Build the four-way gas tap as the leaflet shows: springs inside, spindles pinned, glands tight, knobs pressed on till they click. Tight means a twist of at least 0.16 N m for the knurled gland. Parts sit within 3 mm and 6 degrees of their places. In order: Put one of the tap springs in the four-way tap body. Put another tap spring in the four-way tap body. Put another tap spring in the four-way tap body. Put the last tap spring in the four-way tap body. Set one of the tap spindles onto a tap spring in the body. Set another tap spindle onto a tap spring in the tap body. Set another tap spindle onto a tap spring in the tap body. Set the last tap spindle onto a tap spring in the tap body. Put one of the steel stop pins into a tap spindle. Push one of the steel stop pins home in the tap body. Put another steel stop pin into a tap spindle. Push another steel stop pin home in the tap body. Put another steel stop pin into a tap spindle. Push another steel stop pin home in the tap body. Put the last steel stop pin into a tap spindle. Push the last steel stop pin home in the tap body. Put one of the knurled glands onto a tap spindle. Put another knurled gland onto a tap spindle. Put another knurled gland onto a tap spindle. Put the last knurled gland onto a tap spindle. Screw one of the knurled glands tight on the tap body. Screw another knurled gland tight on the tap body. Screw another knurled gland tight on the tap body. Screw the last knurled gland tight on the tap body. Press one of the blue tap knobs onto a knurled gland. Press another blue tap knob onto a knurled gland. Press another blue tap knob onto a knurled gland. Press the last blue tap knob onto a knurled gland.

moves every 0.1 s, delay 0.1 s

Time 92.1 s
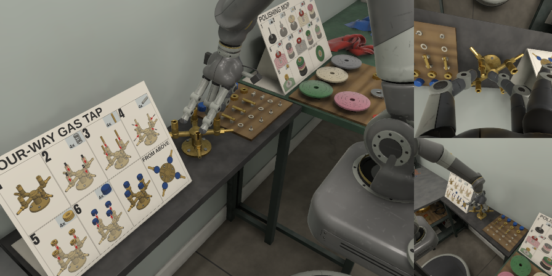C537 R510644476487599501442493419023t500475675i530620661m500521677r470623658e568514417

R499500500496513495500t500506498i500502498m500494498r500498502e483505497
R500501501497513496500t500499500i500503497m500501501r500502499
R498501500498513497500t500500501m500503502
R500501500498514498500t500498501
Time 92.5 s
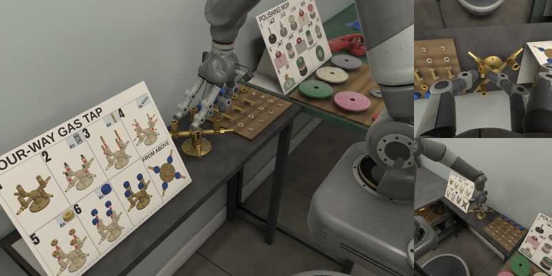C537 R510645476493600497427493432017t500477675i530620661m500518676r470624658e563516417

R500501500499514499500i500505496m500503501
R500501500500514500500r500501499
R500501500500512500500
R500500500500510500500i500501499
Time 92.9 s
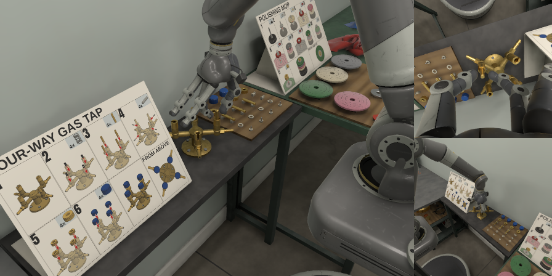C537 R510645476494600497413493450022t500476676i530624657m500522678r470623658e561516416

R500500500500507500500r500502498
R501500500500505500500
hold
hold
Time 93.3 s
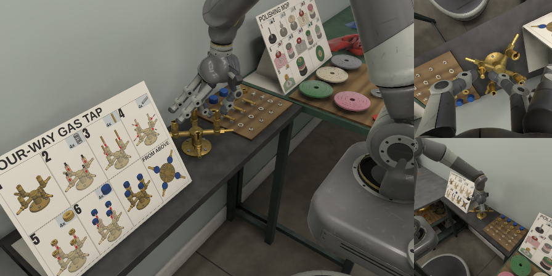C537 R510645476494600498409493460022t500476676i530625657m500522678r470623659e561516415

Rr500503497
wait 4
Rt500501500m500498500r500502498
R500500500500499500500m500497499
Rt500506498i500496503m500491497r500499500
Rt500504500i500500499m500495500r500503497
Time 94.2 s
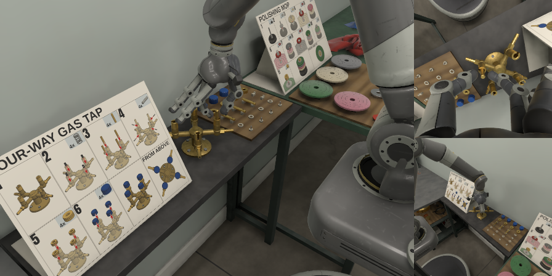C537 R510645476494600498409493459020t500477676i530625657m500520678r470622660e561516415

Ri500501499
Rt500502501m500499502
Rt500503501m500497501
Rt500504500
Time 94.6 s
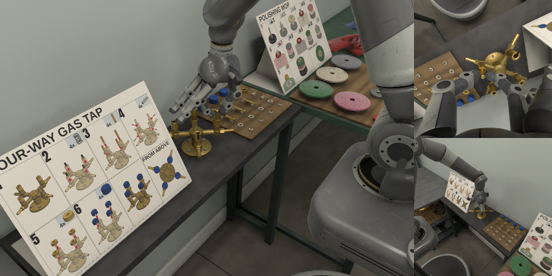C537 R510645476494600498409493459011t500481676i530625656m500515678r470621660e561516415

Rt500502500m500499500
Rt500505498i500497503m500491496r500502498
Rt500509496i500493506m500483492r500498501
Rt500513494i500493506m500479490r500494504
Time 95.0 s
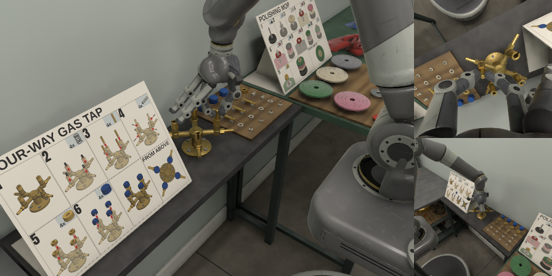C537 R510645476494600498409493459005t500483675i530623659m500512677r470619662e561516415

Rt500512495i500492506m500481492r500493505
Ri500492506r500495503
Ri500492506r500498501
Ri500492505r500501499
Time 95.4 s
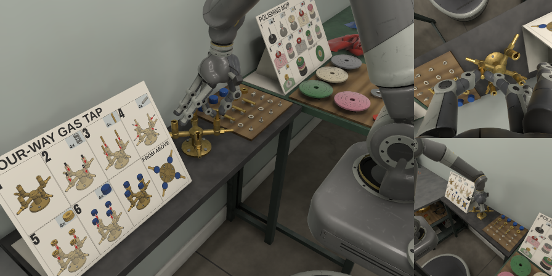C537 R510645476494600498409493459004t500484675i530613666m500511677r470605672e561516415

Ri500492505r500503498
Ri500492505
Ri500492505
Ri500492504
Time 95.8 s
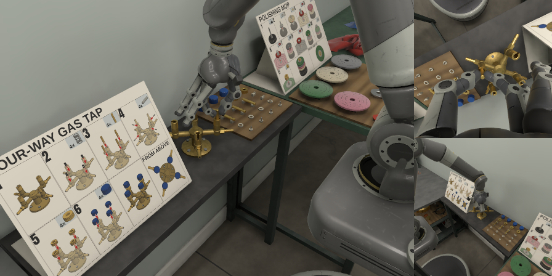C537 R510645476494600498409493459004t500484675i530604672m500511677r470605672e561516415

hold
hold
R500497499i500496502r500503498
R500492499
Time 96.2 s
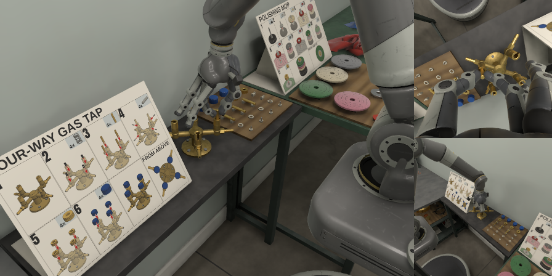C537 R510645476494600498409493459004t500484675i530598675m500511677r470605672e562516415

R500490500
R500490500
R500490500
R500490500
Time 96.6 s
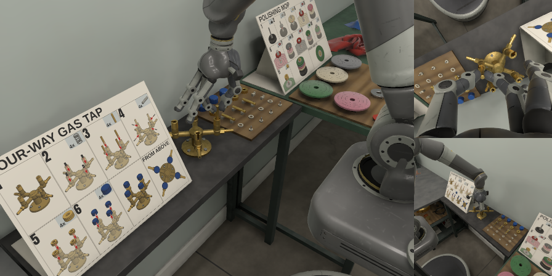C537 R510640476494600498409493459004t500484675i530595676m500511677r470605672e564515413

R500490500500499500500
R500490500500496500500
R500493501500491500500
R499497501500486500500
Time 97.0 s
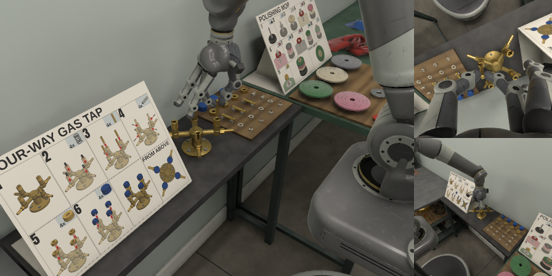C537 R510636476494600498413493452004t500484675i530595676m500511677r470605672e565514413

R498499501500483500500
R498499500500483500500
R499499500500483500500
R499499501500483500500
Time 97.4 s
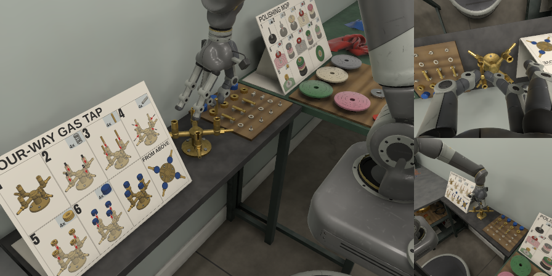C537 R510636476494600496428493431004t500484675i530595676m500511677r470605672e565514414

R499499501500483500500
R499499500500483500500
R499499500500484500500
R498499501500484500500
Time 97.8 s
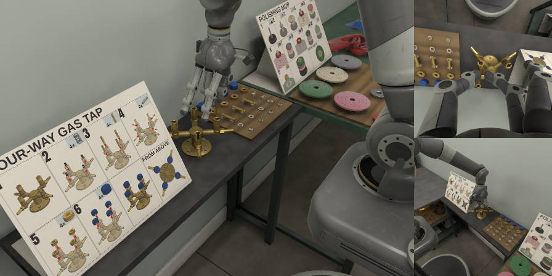C537 R509636476496600495449493414004t500484675i530595676m500511677r470605672e565515415

R497499500500483500500
R497499500500483500500
R497499500500483500500
R496499500500483500500
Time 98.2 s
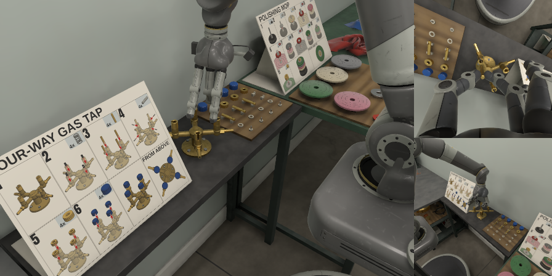C537 R508635476497600494474493404004t500484675i530595676m500511677r470605672e564515416

R494499499500483500500
R494499499500484500500
R493500499500484500500
R492500499500483500500
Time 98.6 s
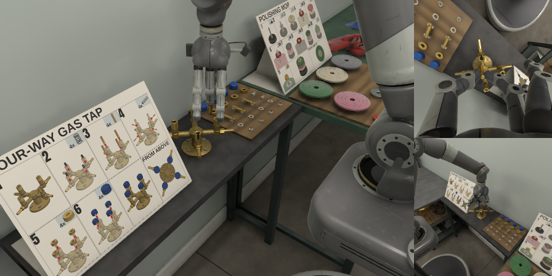C537 R505635476499600493499493400004t500484675i530595676m500511677r470605672e563516417

R491500498501483500500e499502505
R491500498501483500500
R492500499500483500500
R491500499500484500500e491503498
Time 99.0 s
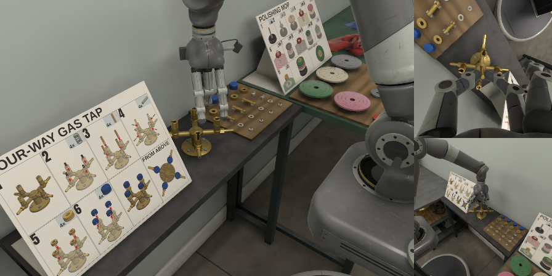C537 R501635475501600494526494404004t500484675i530595676m500511677r470605672e562517419

R490501498500484500500e488503495
R490501497500483500500e489504496
R491500499500483500500e490503496
R491500499500483500500
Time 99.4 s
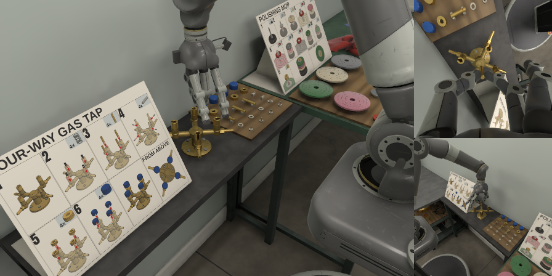C537 R497635475503600494551493414004t500484675i530595676m500511677r470605672e557519418

R491500498500483500500e492503498
R491500498500484500500
R490500497500484500500e491503495
R491500498500483500500e489504493
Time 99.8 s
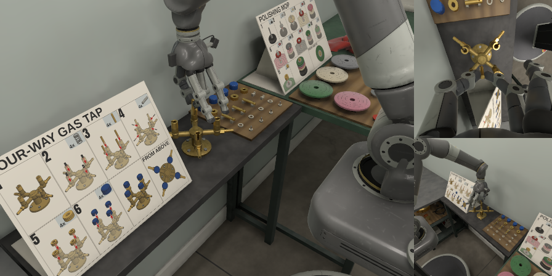C537 R493635474505600495571493430004t500484675i530595676m500511677r470605672e553520416

R490500498500483501500
R491500499500483501500e493503497
R491500499500483500500
R490501498500484500500e490504496
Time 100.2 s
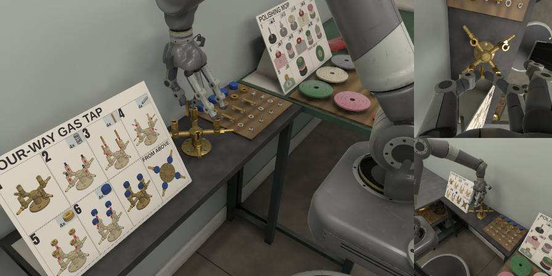C537 R489635473505600496587493452004t500484675i530595676m500511677r470605672e549522415

R490503499500484500500
R490503499501483500500e489505494
R490503499501483500500
R489503498500483500500e491505497
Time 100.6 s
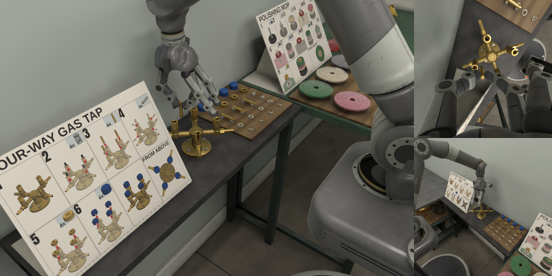C537 R484637472507600498597493476004t500484675i530595676m500511677r470605672e545524413

R491503499500485500500e491505496
R493502499500488501500
R496501499500493501500
R499500501500498500500
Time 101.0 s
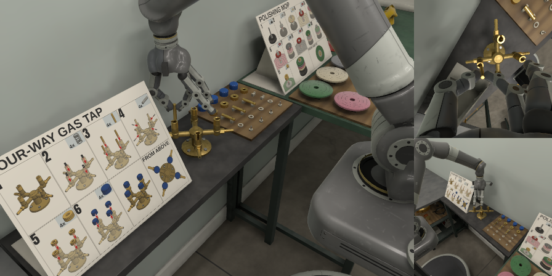C537 R481638472506600499600494495004t500484675i530595677m500511677r470605672e542525412

hold
hold
R499501500500498500500e497502497
R497501500500495500500
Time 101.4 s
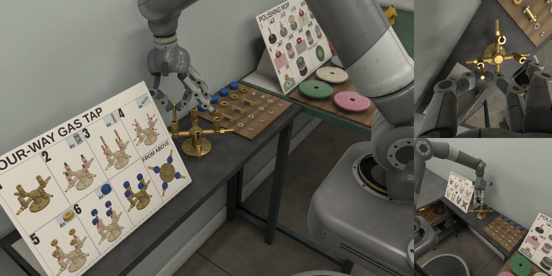C537 R481638472507600499600493496004t500484675i530595677m500511677r470605672e541526412

hold
hold
hold
hold
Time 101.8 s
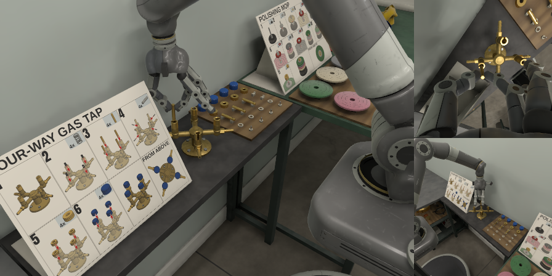C537 R480638472507600499600493499004t500484675i530595677m500511677r470605672e541526412

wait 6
R500501500
R501502500
R501502500
R502503501
R502504500
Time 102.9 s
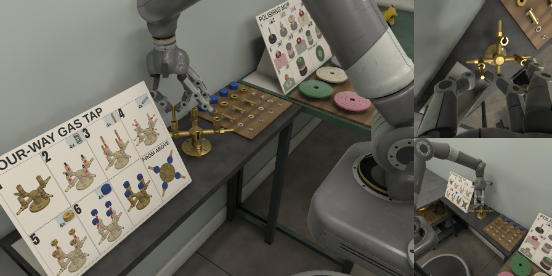C537 R480639472507600499600493499004t500484675i530595677m500511677r470605672e541526412

R501504500
R500504500
R500504500
R500504500e495502498
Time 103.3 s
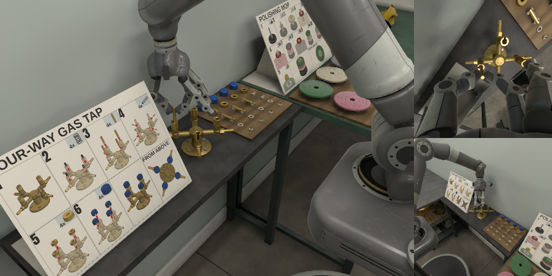C537 R480641472507600499600493499004t500484675i530595677m500511677r470605672e540527412

R500504500
R500504499e495503496
R500503500
R500503500
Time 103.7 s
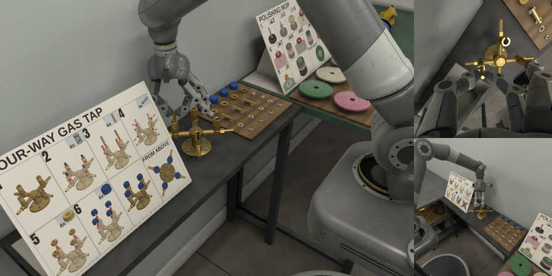C537 R480643472507600499600493499004t500484675i530595677m500511677r470605672e538528411

R500504500
R500504500
R500503500
hold
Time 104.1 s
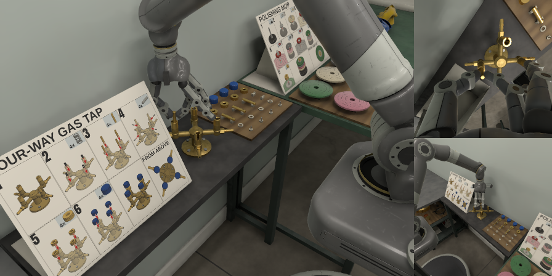C537 R480645472507600499600493499004t500484675i530595677m500511677r470605672e538528411

R500501500
hold
hold
hold
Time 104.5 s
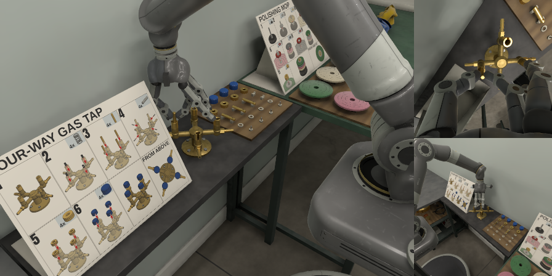C537 R480645472507600499600493499004t500484675i530595677m500511677r470605672e538529411

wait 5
Rt500507497m500489495r500502499
Rt500501499m500498499r500501500
Rt500499500m500501500
Rt500497500m500502500
Rt500496500m500503500
Rt500495500i500505497m500506500r500504498
